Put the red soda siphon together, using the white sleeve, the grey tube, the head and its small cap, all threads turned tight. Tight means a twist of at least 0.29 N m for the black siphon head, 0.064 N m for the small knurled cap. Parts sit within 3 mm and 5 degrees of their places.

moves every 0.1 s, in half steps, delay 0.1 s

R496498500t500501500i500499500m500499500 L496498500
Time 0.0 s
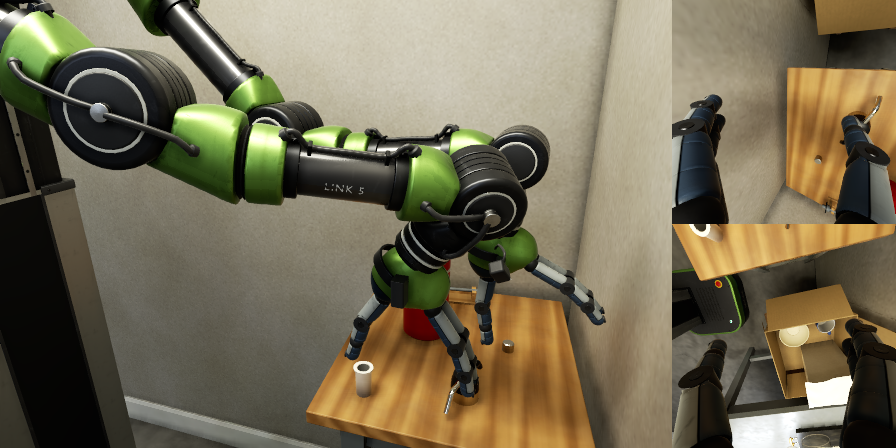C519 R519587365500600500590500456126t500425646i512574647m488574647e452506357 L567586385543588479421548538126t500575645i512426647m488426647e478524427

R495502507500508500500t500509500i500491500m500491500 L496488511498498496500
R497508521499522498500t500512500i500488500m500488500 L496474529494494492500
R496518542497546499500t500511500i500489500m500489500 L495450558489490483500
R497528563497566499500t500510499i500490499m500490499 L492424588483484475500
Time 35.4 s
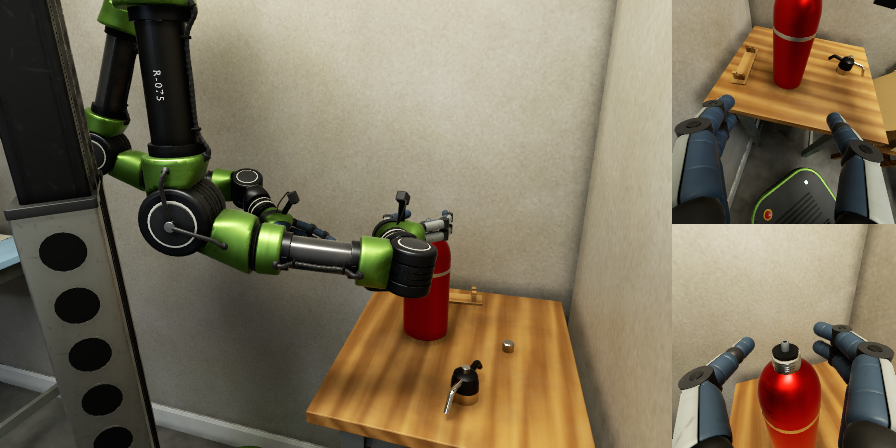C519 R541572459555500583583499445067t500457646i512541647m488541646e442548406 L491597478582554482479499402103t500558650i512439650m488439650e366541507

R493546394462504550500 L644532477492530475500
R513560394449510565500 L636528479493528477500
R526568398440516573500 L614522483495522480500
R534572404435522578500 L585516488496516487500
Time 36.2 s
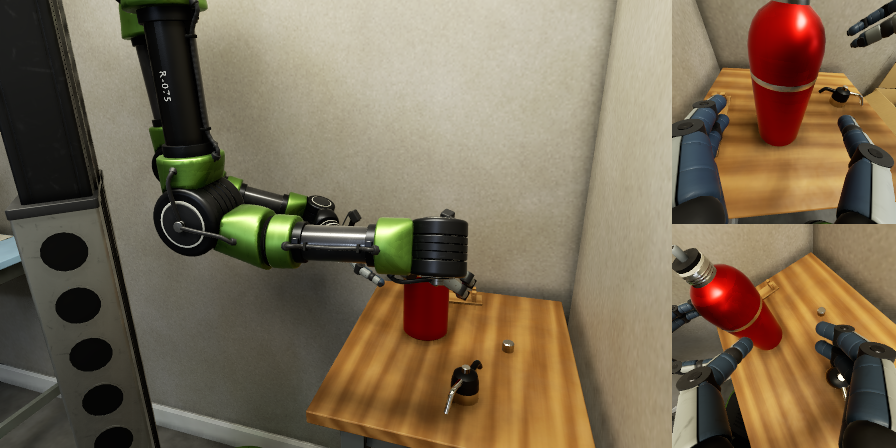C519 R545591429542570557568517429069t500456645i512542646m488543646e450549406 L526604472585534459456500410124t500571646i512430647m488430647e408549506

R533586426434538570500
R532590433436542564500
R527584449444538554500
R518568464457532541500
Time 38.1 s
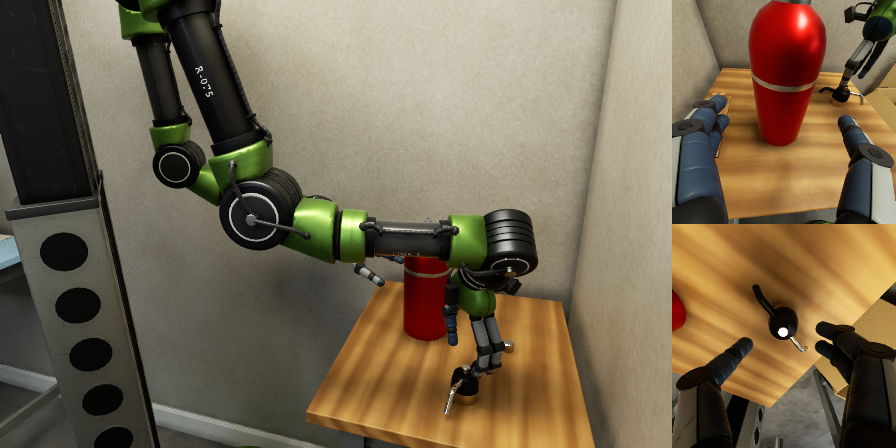C519 R551615410500600500532500405069t500456645i512542646m488543646e472546403 L526604472584534459456500410124t500571646i512430647m488430647e408549506

R497552504t500505500i500495500m500495500 L547518477
R497560504t500504500 L556522473t500497499i500503499m500503499
R499560503t500501500i500499500m500499500 L558522472t500495502i500503501m500503501
R496554502i500499500m500499500 L556522473t500499500i500501500m500501500
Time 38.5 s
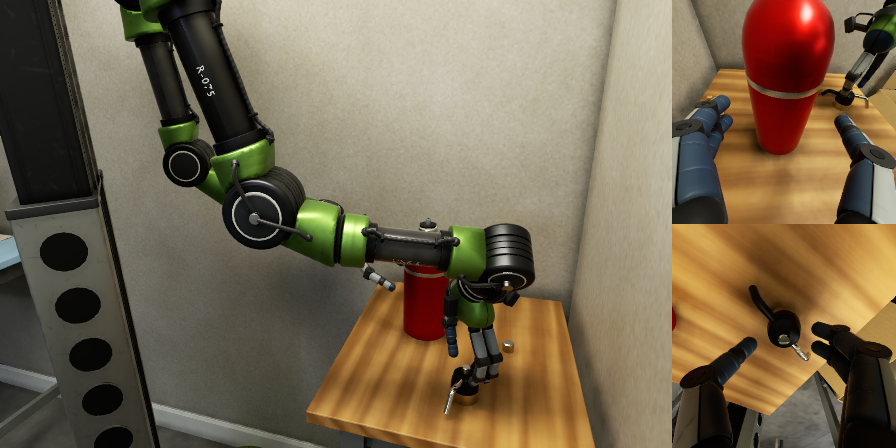C519 R551622410500600500532500405059t500461645i512538646m488538647e474546403 L532606469585534459456500410115t500567646i512435647m488435647e415548506

R496536502 L550518476t500493501i500504501m500504501
L542516477t500487501i500510501m500510501
L528510484t500499500i500501500m500501500
R498500501 Lt500506499i500497499m500497499
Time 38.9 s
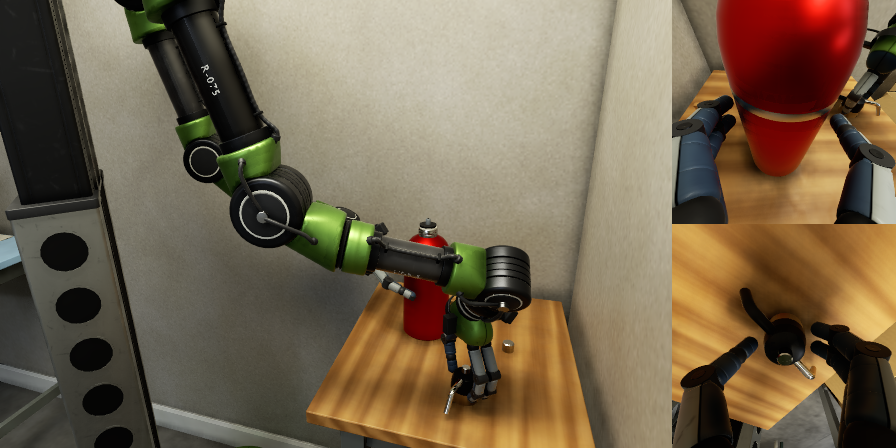C519 R551629411500600500532500405058t500462645i512537647m488537647e476545403 L541610465585534459456500410098t500557647i512441648m488441648e429545505

Lt500509498
L498498501
hold
hold
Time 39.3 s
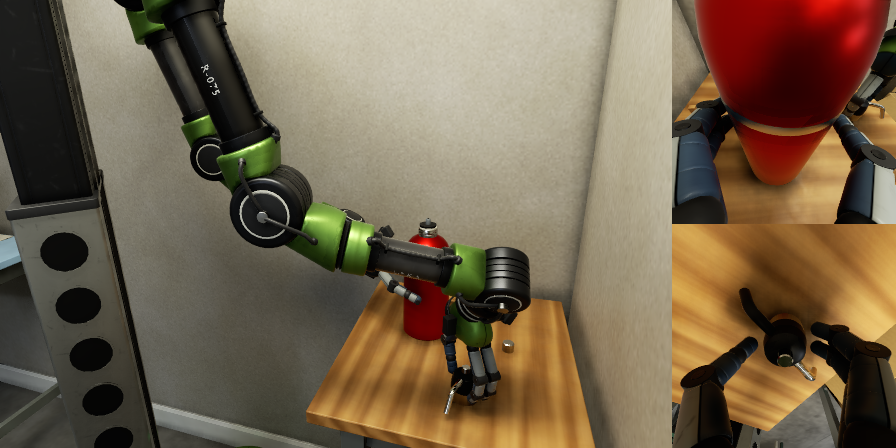C519 R551630411500600500532500405058t500462645i512537647m488537647e476545403 L542611464584534459456500410111t500565646i512437647m488437647e430545505

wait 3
R496496500
hold
hold
R498498501
hold
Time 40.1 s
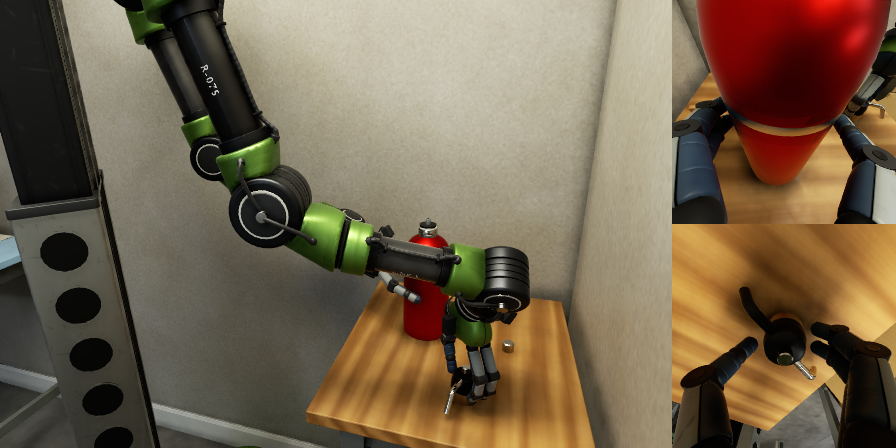C519 R551629410500600500532500405058t500462645i512537647m488537647e475545403 L542611464584534459456500410111t500565645i512437647m488437647e430545505

hold
Rt500508500i500492500m500492500 Lt500491500i500508500m500508500
Rt500512500i500488500m500488500 Lt500488500i500511500m500511500
Rt500512500i500488500m500488500 Lt500488500i500511500m500511500
Rt500512500i500488500m500488500 Lt500497500i500499500m500499500
Rt500503499i500498499m500498499 Lt500498501i500501501m500501501
